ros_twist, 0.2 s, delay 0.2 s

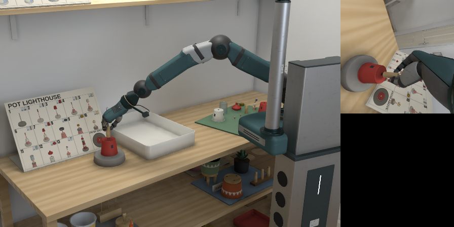R 404 672 154, 55 10 -83, -18 98 0, 5, tips 16 33 124, 15 61 125, 6 45 63. Base. Camera -1275 1140 833, 86 -39 -33, -41 -91 0

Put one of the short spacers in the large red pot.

twist: {linear: {x: 0.001, y: 0.000, z: -0.006}, angular: {x: 0.00, y: 0.00, z: 0.00}}
gripper: {position: 0.006}
thumb: {thumb_x: -0.001, thumb_y: -0.046, thumb_z: 0.010}
index: {index_x: -0.008, index_y: 0.045, index_z: 0.010}
middle: {middle_x: 0.000, middle_y: 0.000, middle_z: 0.000}
cmd_vel: {linear: {x: 0.000, y: 0.000}, angular: {z: 0.00}}
